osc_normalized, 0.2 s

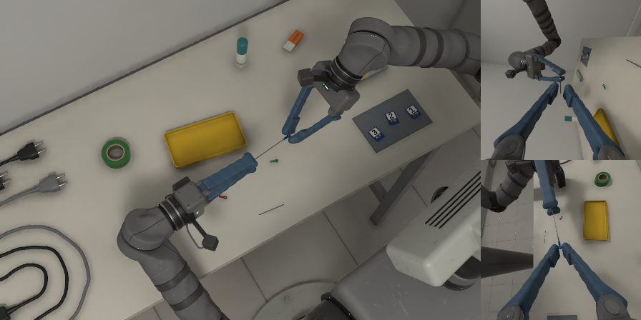R 411 -55 150, 0 59 -81, 100 -6 -4, 6. L 410 61 149, 0 -100 -1, 5 1 -100, 12. Camera 38 414 1388, 29 -26 -92, -59 -80 4

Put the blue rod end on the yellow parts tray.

[0.000, 0.000, 0.000, 0.000, 0.000, 0.000, 1.00, 0.000, 0.000, 0.000, 0.000, 0.000, 0.000, 1.00]
